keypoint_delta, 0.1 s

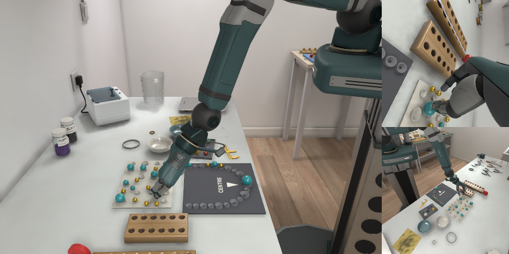R -86 519 667, -41 86 31, -43 12 -89, 13, tips 15 27 124, 16 66 125, 6 44 74. Camera 570, 0 44 90, 100 1 0

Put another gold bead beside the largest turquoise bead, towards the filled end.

R496501495502499504499500496t500500500i500500500m500500500
